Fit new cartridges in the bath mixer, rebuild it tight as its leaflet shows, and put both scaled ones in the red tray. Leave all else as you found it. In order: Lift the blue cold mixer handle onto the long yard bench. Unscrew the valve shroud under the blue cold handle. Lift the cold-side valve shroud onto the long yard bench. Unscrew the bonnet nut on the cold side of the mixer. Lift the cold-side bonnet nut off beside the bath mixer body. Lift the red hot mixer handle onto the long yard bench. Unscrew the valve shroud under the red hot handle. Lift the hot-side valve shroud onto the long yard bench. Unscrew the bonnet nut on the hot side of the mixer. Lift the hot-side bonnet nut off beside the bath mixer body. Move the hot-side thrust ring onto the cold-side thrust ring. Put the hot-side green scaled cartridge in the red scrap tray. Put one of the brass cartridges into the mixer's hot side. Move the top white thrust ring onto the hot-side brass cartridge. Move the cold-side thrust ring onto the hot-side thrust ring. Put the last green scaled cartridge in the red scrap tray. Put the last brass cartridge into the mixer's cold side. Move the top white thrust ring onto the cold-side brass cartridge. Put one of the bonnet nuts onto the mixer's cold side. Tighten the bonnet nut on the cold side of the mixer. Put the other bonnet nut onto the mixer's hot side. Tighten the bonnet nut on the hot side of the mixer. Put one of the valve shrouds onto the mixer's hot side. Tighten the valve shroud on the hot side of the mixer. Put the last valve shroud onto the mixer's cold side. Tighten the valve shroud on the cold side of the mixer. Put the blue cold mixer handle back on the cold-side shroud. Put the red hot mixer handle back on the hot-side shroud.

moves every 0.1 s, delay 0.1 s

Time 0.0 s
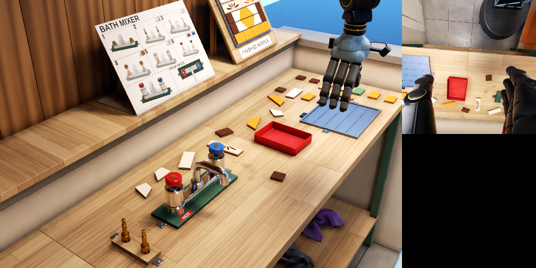C529 R610635552500600500441500420152t500408676i530590678m500590678r470590678e635507455

hold
R498499500500501500500t500503500i500497500m500497500r500497500
R495499499500503500500t500507500i500493500m500493500r500493500
R490499498500505500500t500510500i500490500m500490500r500490500
R485499497500507500500t500510499i500490499m500490499r500490499
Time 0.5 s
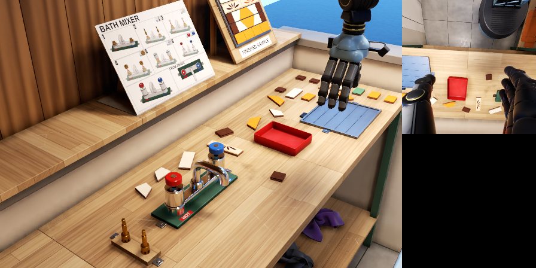C529 R609634552500600500438500421148t500413677i530584679m500584679r470584679e635507455

R479500496500509500500t500509499i500490499m500490499r500490499
R474501495500512500500t500507500i500490500m500490500r500490500
R471502494500514500500t500507500i500490500m500490500r500490500
R469502494500515501500t500507500i500489500m500489500r500489500
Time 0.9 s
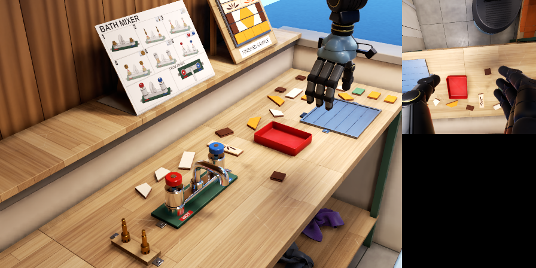C529 R600635550500600500427500431124t500423676i530571678m500571678r470571678e631507455

R467503494500516501500t500507500i500489500m500489500r500489500
R466503494500516500500t500508499i500489500m500489500r500489500
R466503493500516500500t500508499i500489500m500489500r500489500
R466503493500516501500t500509500i500489500m500489500r500489500
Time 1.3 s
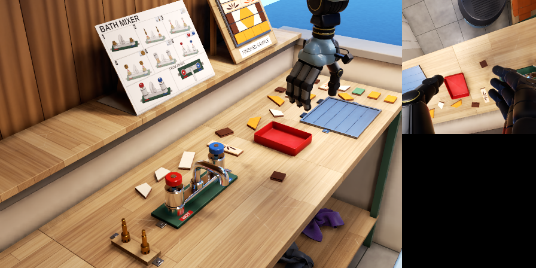C529 R586636548500600500413500450102t500432676i530558678m500558678r470558678e626507456

R467503494500516501500t500509500i500489500m500489500r500489500
R467503494500516501500t500510500i500488500m500488500r500488500
R466504493500516501500t500511500i500490500m500490500r500490500
R466504493500516501500t500510500i500495500m500495500r500495500
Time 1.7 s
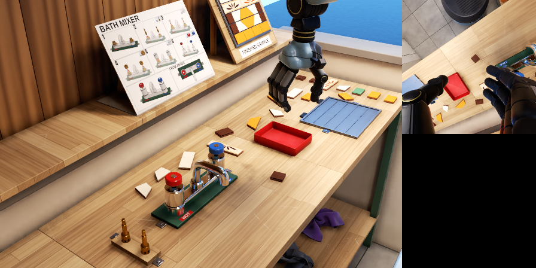C529 R572637545499600500404499472078t500442676i530544678m500544678r470544678e620508457

R467504494500516500500t500510500i500497500m500497500r500497500
R467504494500516500500t500511500i500498500m500498500r500498500
R466504494500516501500t500502500
R466505493500516501500t500508499i500494499m500494499r500494499
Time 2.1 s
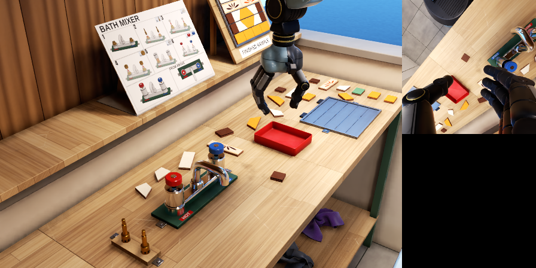C529 R558639543499600500400499495063t500454676i530540678m500540678r470540678e613510458

R467505494500516501500t500502500i500499500m500499500r500499500
R467505494500516500500
R467505493500516500500t500502500
R467506493500516501500
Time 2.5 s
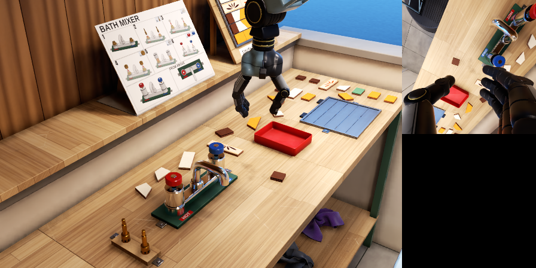C529 R544641540499600500402499519058t500456676i530538678m500538678r470538678e605512460

R467506494500516501500i500501500m500501500r500501500
R467506494500516501500
R468507494500516500500
R470507494500515500500
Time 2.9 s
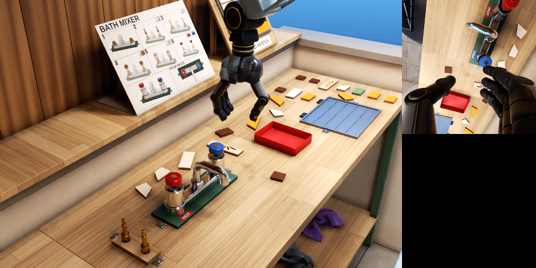C529 R528644538499600500410499544057t500458676i530539678m500539678r470539678e595516462

R475507495501513501500
R480507496501510501500
R486506497500507501500
R490506498500505500500
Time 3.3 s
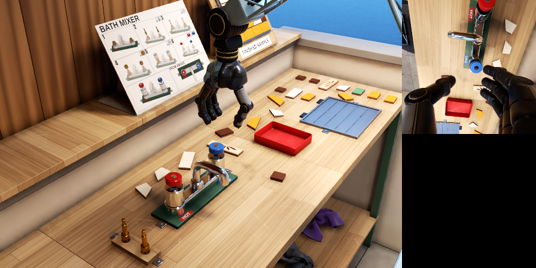C529 R519647536499600501418498558057t500458676i530539678m500539678r470539678e589519462

R495505500500504500500
hold
hold
hold
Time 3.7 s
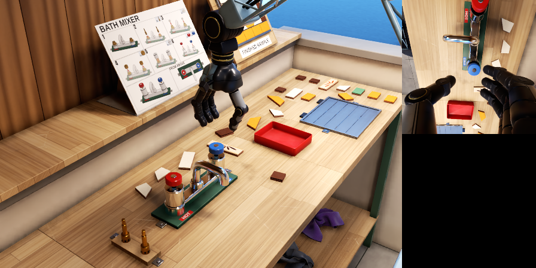C529 R518648536499600501421499561057t500458676i530539678m500539678r470539678e587519463

R498502503
R495504507
R492509510
R491515511
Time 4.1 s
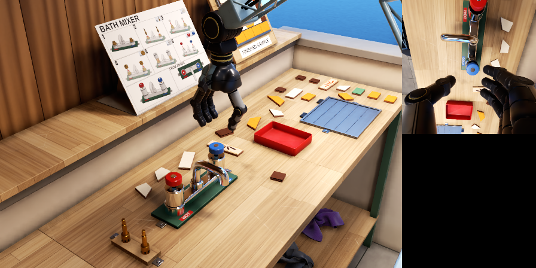C529 R517649538499600501420498561057t500458676i530539678m500539678r470539678e587520464

R494524507
R498532503
R500536500
R500536500t500502500i500498500m500498500r500498500
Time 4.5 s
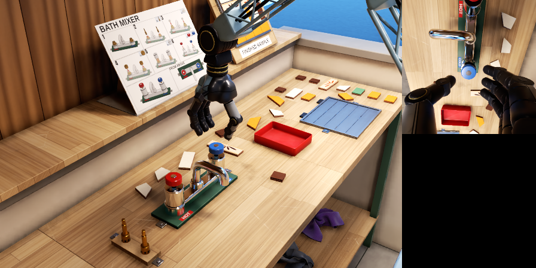C529 R515660540499600501421499561057t500458676i530539678m500539678r470539678e582526469

R500532500t500505500i500495500m500495500r500495500
R501525500t500508500
R501514500t500505500i500495500m500495500r500495500
Rt500505500i500495500m500495500r500495500
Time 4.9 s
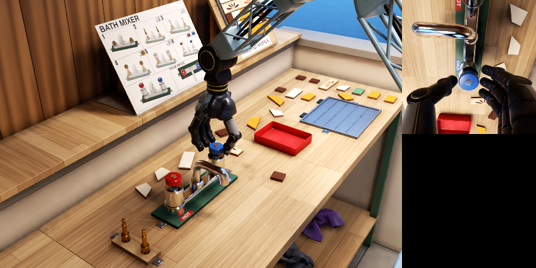C529 R515673540499600501420499561048t500463676i530535678m500535678r470535678e579531473

Rt500505500i500495500m500495500r500495500
Rt500503500i500499500m500499500r500499500
R500497500t500509498i500497499m500496499r500497499
R500487500t500516495i500494498m500492497r500494498
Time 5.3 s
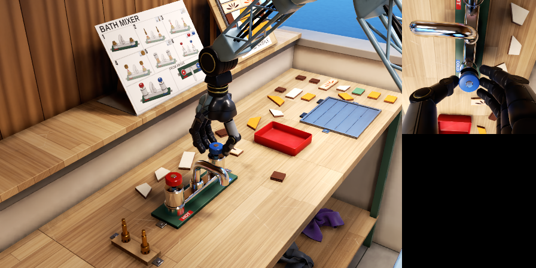C529 R515673540499600501420498561043t500466676i530530678m500533678r470530678e578531474

R500478500t500514495
R500481500t500513496i500495499m500488497r500495499
Rt500509498i500498500r500498500
Rt500506499m500488498
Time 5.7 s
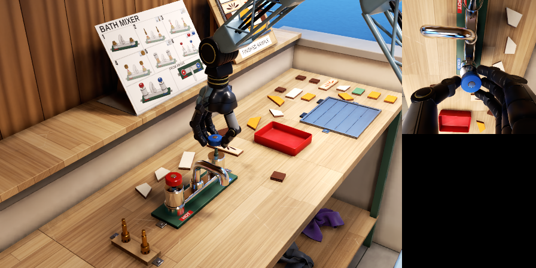C529 R515666540499600501420498561040t500472674i530524676m500536678r470524676e580528471

Rt500505500i500501501m500489499r500501501
R501499501t500503500i500502501m500490499r500502501
R505496504t500503500i500502501m500491499r500502501
R512496508t500502499i500503500m500492498r500503500
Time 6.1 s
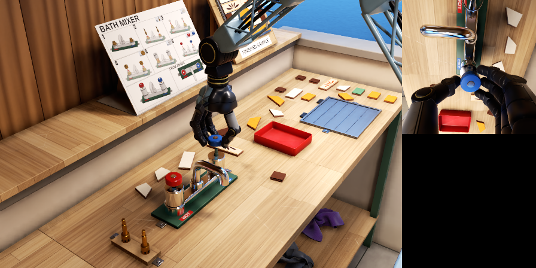C529 R515666540499600501420498561041t500470676i530525677m500535679r470525677e580529471

R525504516t500501499i500503500m500493498r500503500
R535517523m500494499
R541528527m500493499
R541534527t500505499i500499500m500492498r500499500
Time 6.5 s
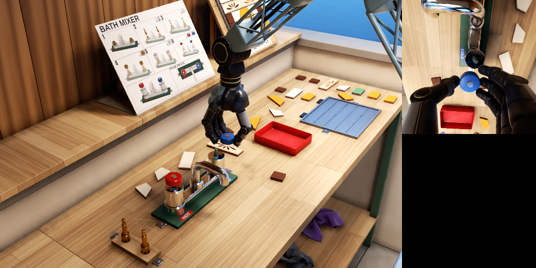C529 R526670548499600501420498561042t500468676i530528677m500533679r470528677e584529475

R539538525t500508498i500498500m500491498r500498500
R536541524
R529541519i500498500r500498500
R521537514m500492498e506520523
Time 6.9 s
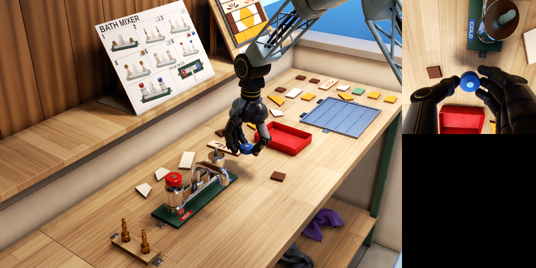C529 R542686558499600500420499561041t500469675i530527677m500533679r470527677e589536486

R511529506t500506499
R504520502t500504499i500501500m500494499r500501500
R499512499t500501500m500498500
R499507499t500499500m500499500r500501500
